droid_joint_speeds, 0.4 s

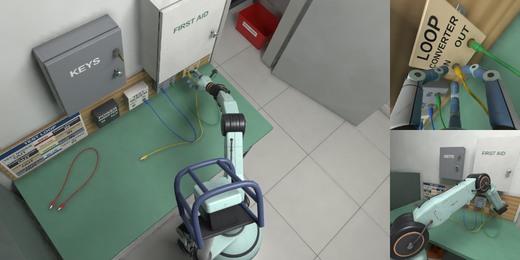R joints 36 48 76 -68 -40 -128, 705 -345 151, 93 4 -37, -37 -1 -93, 32, tips 0 -23 146, 21 12 146, -22 13 146. Torso joints 264. Base. Camera -69 494 1677, 28 -37 -89, -61 -78 13

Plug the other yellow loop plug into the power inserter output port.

[0.09, -0.33, 0.42, 0.02, 0.00, -0.02, 0.76, 0.000, 0.000, 0.000, -0.005, -0.002, 0.000, 0.006, -0.003, 0.000, 0.000, 0.000, 0.000, 0.000]
